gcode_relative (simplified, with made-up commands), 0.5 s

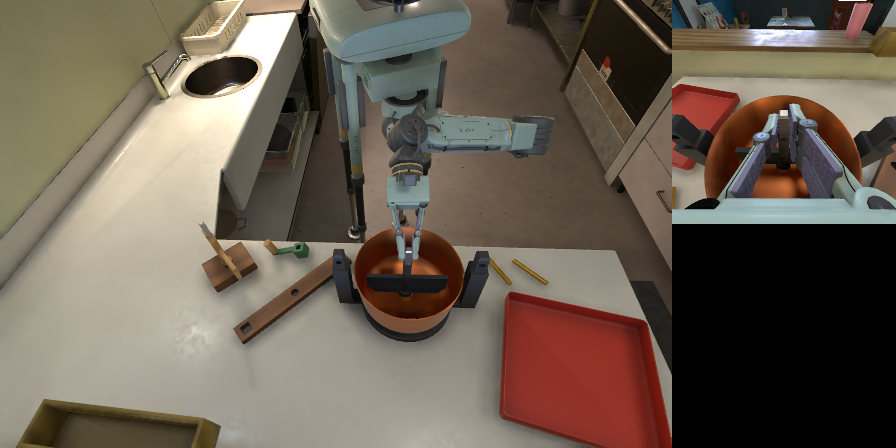R 743 -172 1092, 84 -26 -47, -30 -96 0, 11. Base. Camera 1110 -326 1672, -63 4 -77, 21 97 -12

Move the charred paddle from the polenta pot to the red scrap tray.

G91 G1 X-0.3 Y0.3 Z51.7 A0.0 B0.0 C0.0 S0.0
